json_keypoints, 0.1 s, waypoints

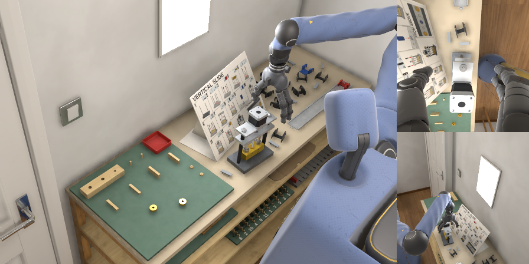R 548 -409 1095, -4 1 -100, -100 8 4, 140, tips 0 -81 179, 15 82 180, -15 81 180. Base. Camera -219 916 2334, 47 -56 -68, -73 -69 6
{"arm": {"points": [552.6, -410.2, 1215.4, 627.7, -415.9, 1092.4, 468.5, -402.3, 1098.5], "thumb": [0.0, -80.9, 179.4], "index": [15.2, 81.7, 180.3], "middle": [-15.2, 81.5, 180.4]}, "base": [0.0, 0.0, 0.000]}

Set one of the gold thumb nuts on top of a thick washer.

{"arm": {"points": [553.7, -410.2, 1215.4, 633.8, -416.6, 1091.5, 462.5, -401.1, 1099.6], "thumb": [0.0, -91.2, 177.1], "index": [15.2, 89.2, 178.3], "middle": [-15.2, 90.1, 178.2]}}
